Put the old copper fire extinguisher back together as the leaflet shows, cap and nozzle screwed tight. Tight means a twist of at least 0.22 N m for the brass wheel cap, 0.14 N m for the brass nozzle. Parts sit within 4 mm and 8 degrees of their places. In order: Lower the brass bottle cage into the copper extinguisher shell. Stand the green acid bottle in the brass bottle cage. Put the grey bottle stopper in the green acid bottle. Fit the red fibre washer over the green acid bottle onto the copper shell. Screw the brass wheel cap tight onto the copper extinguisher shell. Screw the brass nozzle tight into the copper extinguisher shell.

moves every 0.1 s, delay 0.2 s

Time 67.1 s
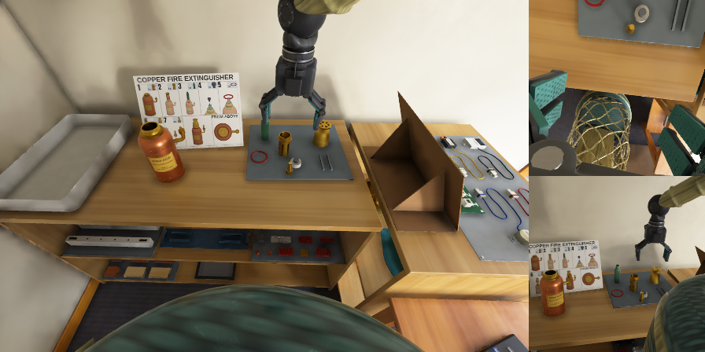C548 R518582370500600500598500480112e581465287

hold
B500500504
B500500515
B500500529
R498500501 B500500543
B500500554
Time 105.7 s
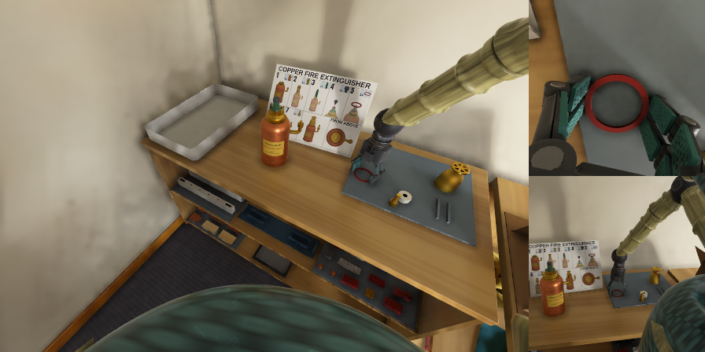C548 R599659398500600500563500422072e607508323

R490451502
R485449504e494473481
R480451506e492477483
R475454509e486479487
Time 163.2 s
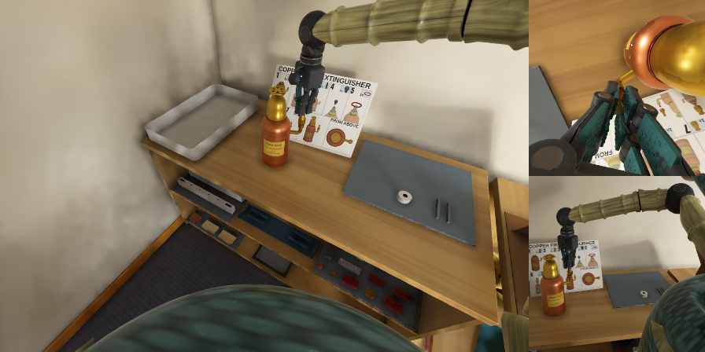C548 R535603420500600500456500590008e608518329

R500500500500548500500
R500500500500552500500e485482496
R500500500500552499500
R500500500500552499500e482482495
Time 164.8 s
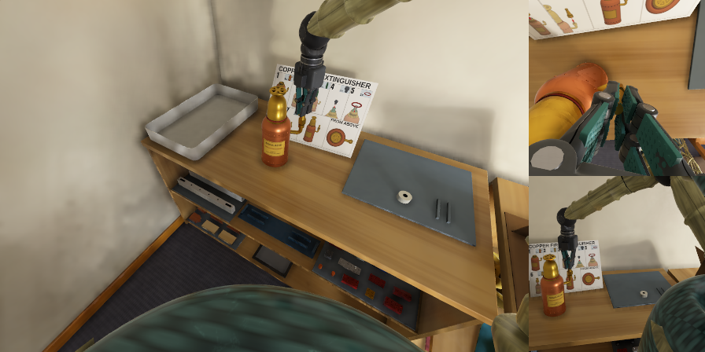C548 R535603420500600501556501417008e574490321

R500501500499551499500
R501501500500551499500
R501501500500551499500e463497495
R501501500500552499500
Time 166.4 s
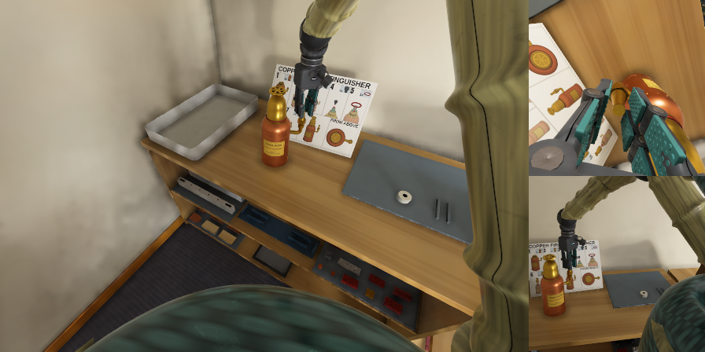C548 R535603420500600501405500467024e539485316

R500500500500470500500
R500500500500458500500
R500499499500450500500e536500504
R499499499500448500500
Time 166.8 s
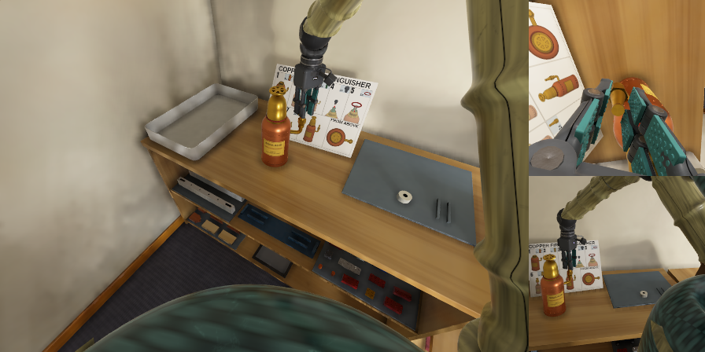C548 R535603420500600500419500441024e544485317

R500500500500448500500e539505506
R500501500500447500500
R500500500500447500500
R499499500500447500500e536512506
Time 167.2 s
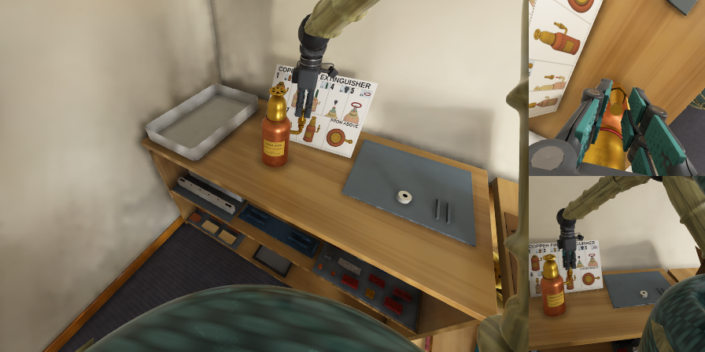C548 R535604420500600500485500401024e559486319

R499499500500447500500
R501500500500447500500
R500500500499447500500e532516506
R499499500499446500500
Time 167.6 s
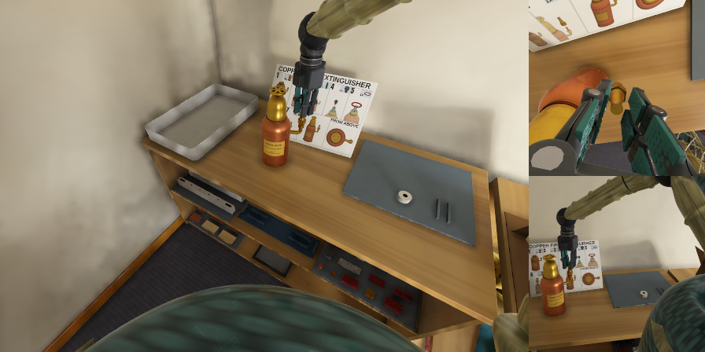C548 R535603420500600501561500421024e575490321

R500500500500447500500
R499500500500447501500e528518506
R499500499500447500500
R500501500500447500500e525520505
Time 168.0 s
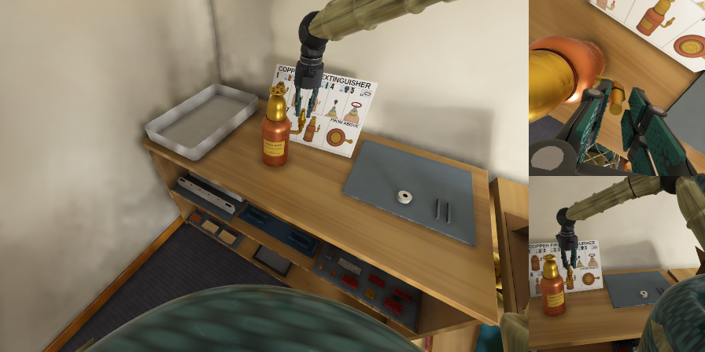C548 R535603420500600500599500489024e587497323

R500500500500447500500
R500499500500447500500e521520505
R499499500500447500500
R499500500500447500500e517520505
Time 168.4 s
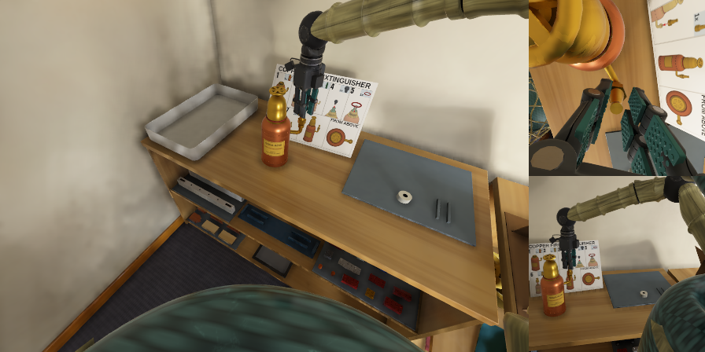C548 R535603420500600501576499564024e598506326

R500501500500447500500
R500500500500447500500
R499499500500447500500e513518504
R499500499500446500500
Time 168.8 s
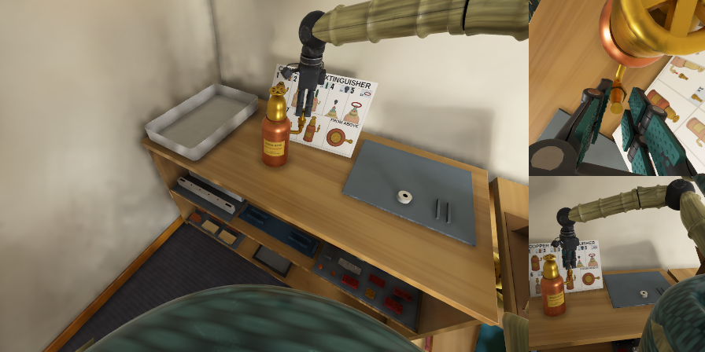C548 R535603420500600500507500600024e605514328

R500501500500448500500e511518504
R500500500500455500500
R499500500500464500500
R499500499500479500500
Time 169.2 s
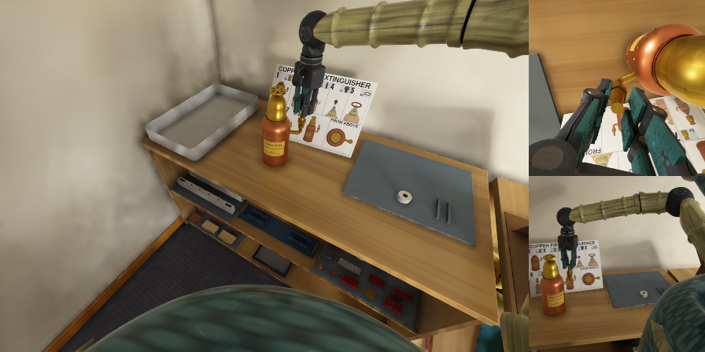C548 R535603420500600500434500575024e610521330

hold
hold
R500499500500500500476
Re502503501
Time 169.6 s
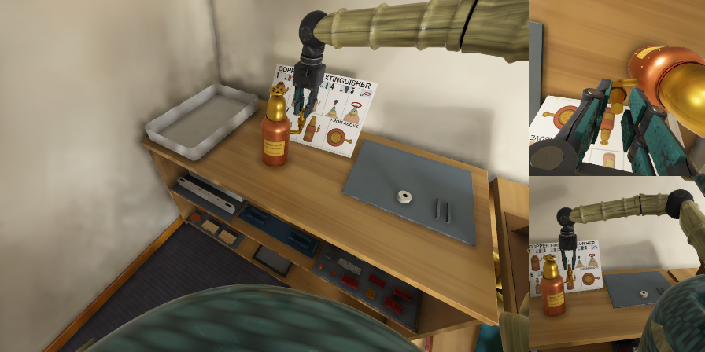C548 R535603420500600500417500556024e612524330

hold
hold
hold
hold
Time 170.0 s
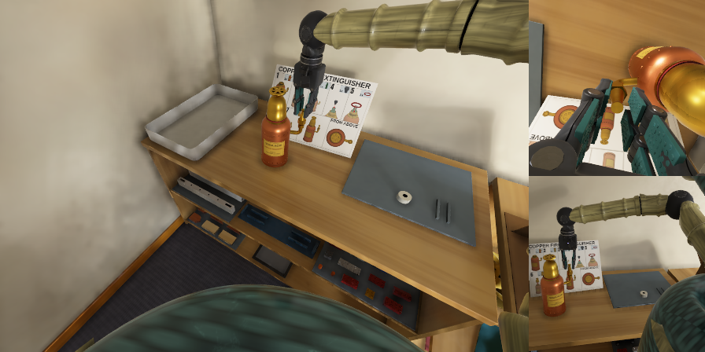C548 R535603420500600500417500556024e612525330

hold
hold
R500500500500503500500
R500500500500515500500
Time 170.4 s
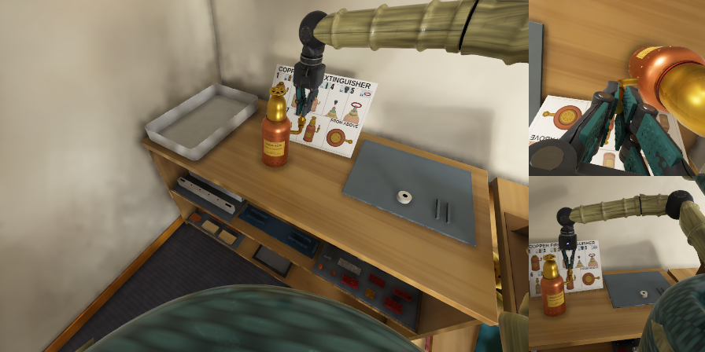C548 R535603420500600500417500556008e612525330

R500500500500529500500
R500500500500541500500e494489497
R500500500500549500500
R500500500500552500500e489484497
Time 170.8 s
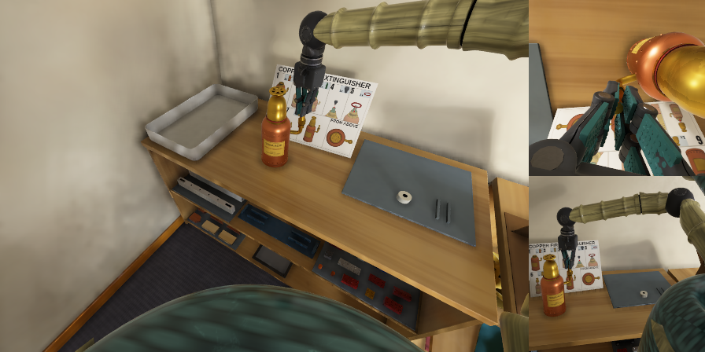C548 R535603420500600500438500578008e611522330

R500501500500552499500
R500501500499553500500e486483497
R500501500499553500500
R500501500500552499500e484483496
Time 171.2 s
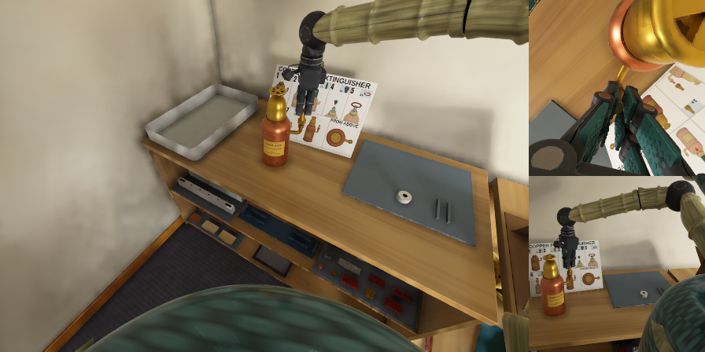C548 R535603420500600501511499599008e607515328

R500501500500553499500
R500501500499553500500e481482496
R500501500499553500500
R500501500499553499500e478482496
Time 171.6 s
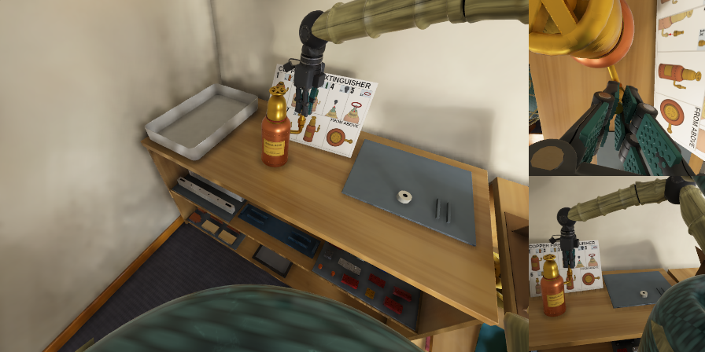C548 R535603420500600501579500561008e600507326

R500501500500553499500
R500501500500553499500e475483495
R500501500500552499500
R500501500499552499500
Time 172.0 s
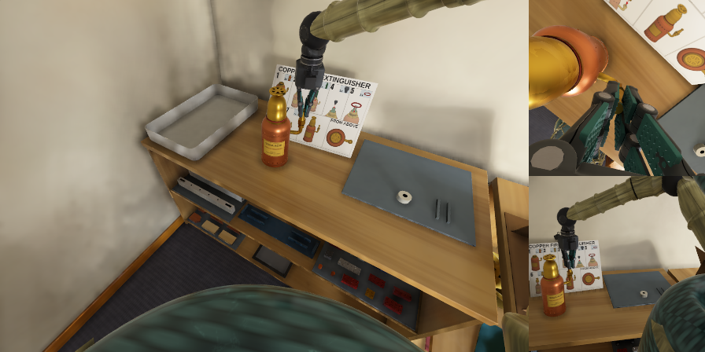C548 R535603420499600501599501485008e591499324

R500501500499553499500e469484495
R500501500500553499500
R500502500500553499500
R500502500500553499500e466489495
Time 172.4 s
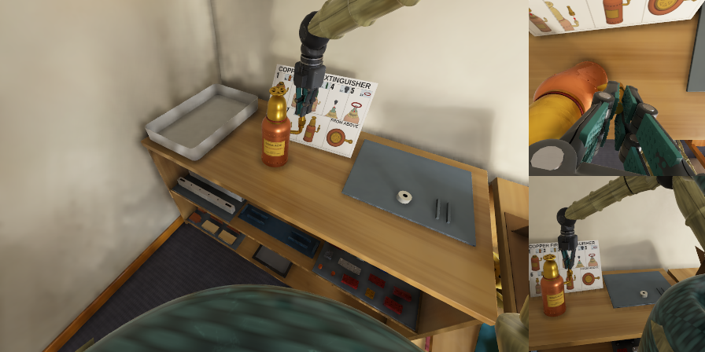C548 R535603420500600500559500419008e579493322

R500502500500553499500
R501502500500553499500
R501502500500553499500e462494495
R501502500499553499500
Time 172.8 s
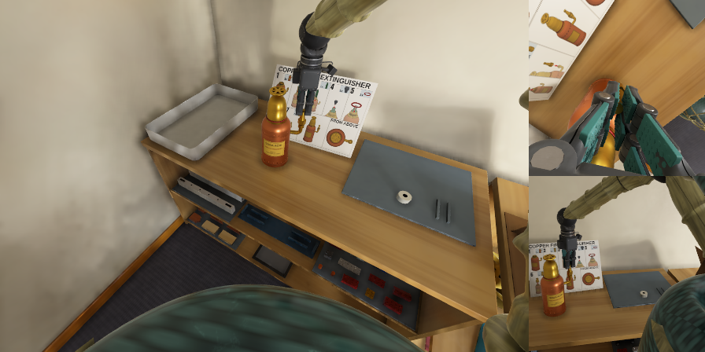C548 R535603420499600501483500401008e565487319

R501502500499551499500
R501502500500544499500e467499497
R500502500500536499516
R501502500500523499500
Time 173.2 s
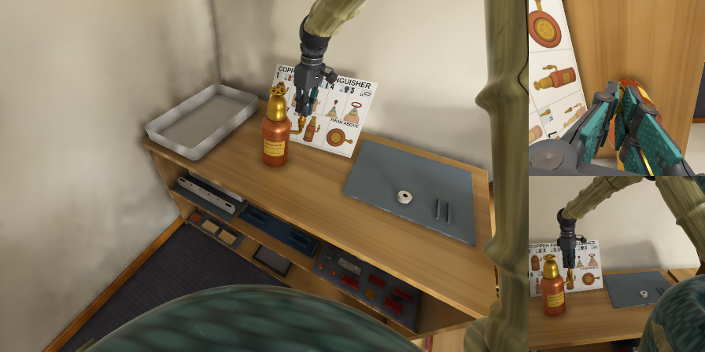C548 R535603420499600500419500442008e548485317

R500501500500510499500
hold
hold
hold
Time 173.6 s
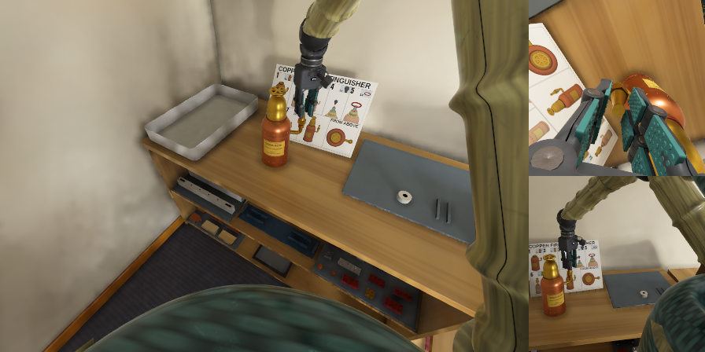C548 R535604420500600500405500468024e541485317

hold
hold
R500499499500486500500
R500500500500470500500
R501500500500457500500e534500504
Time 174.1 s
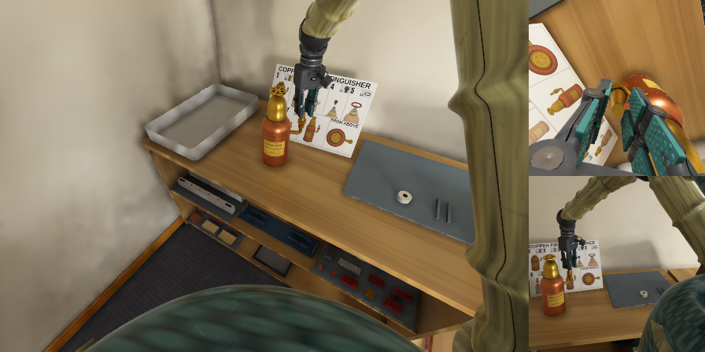C548 R535604420500600500406501465024e540485317

R500500500500450500500
R500499500500448500500
R499500500500447500500e538506505
R499500500499447500500
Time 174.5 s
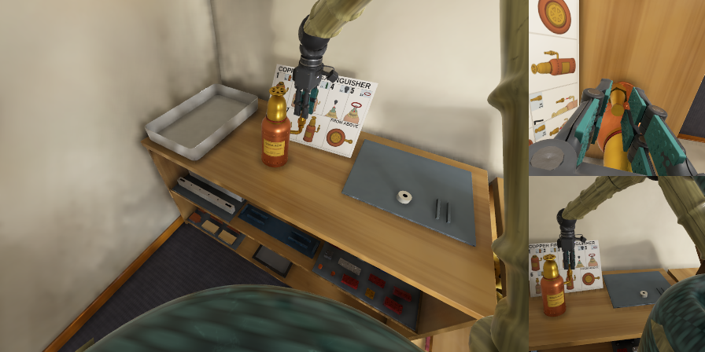C548 R535604420501600501448501414024e552485318

R500500500499448501500
R500500500500447501500e537512506
R500499499500447500500
R500500499500447500500e534514506
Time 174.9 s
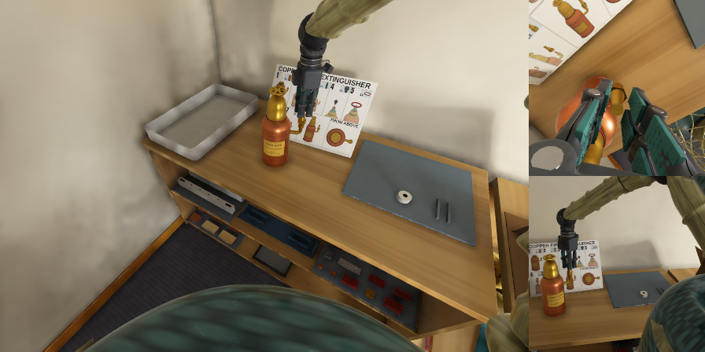C548 R535604420500600500526500403024e568488320

R499500500500447500500
R500500501500447500500e530518506
R499499500500446500500
R499500499500446500500
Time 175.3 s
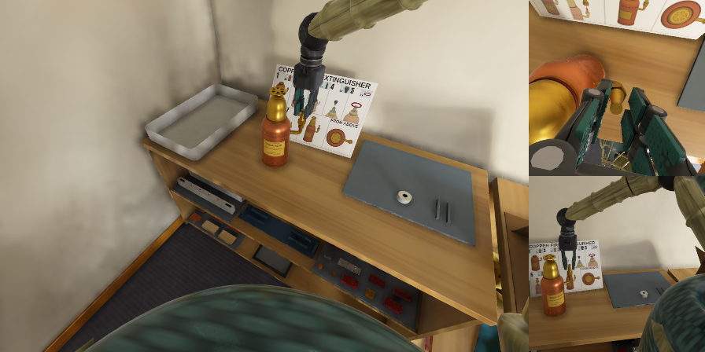C548 R535604420500600500587500452024e582494323

R500500500500447500500e525519506
R500500500500447500500
R500500500500447500500e522520506
R499500499500447500500
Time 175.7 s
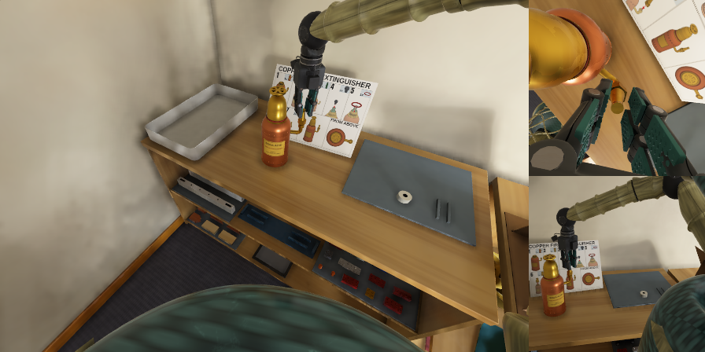C548 R535603420500600501595499530024e594502325

R499500500500447500500e518520506
R500500500500447500500
R500501500500447500500e515519505
R499500500500447500500
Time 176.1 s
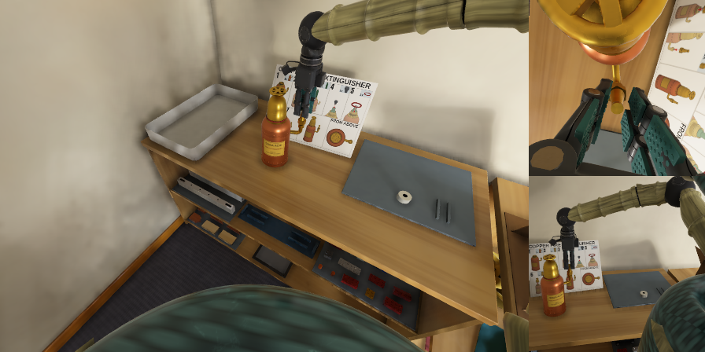C548 R535603420500600501544499590024e603511327

R500500500500447500500e512518504
R499500500500447500500
R500500500500448500500e510518504
R500500499500454500500
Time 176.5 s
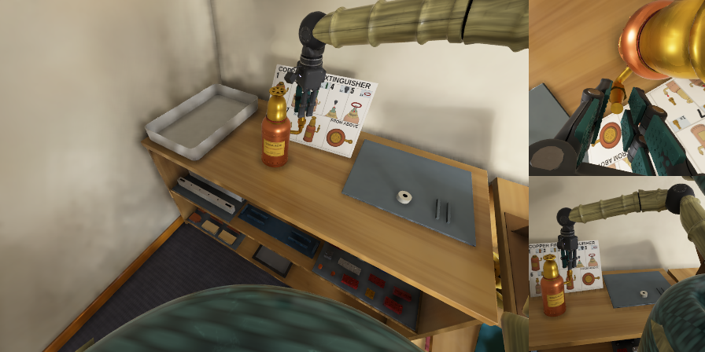C548 R535604420500600500466500594024e608518329

R499500499500464500500
R499500500500480500500e503507502
R499499500500493500500
R500500500
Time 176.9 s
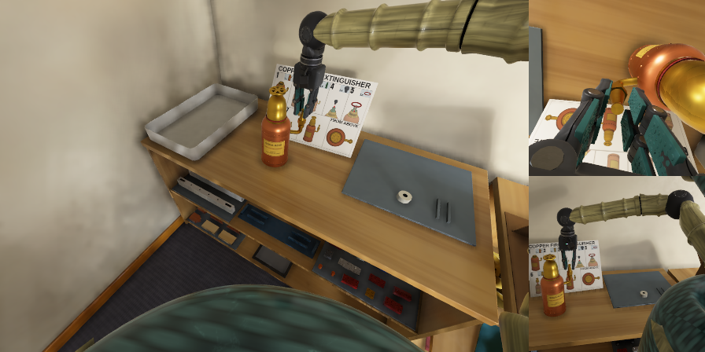C548 R535603420500600500418500557024e612524330

R500500500500500500476
hold
hold
hold
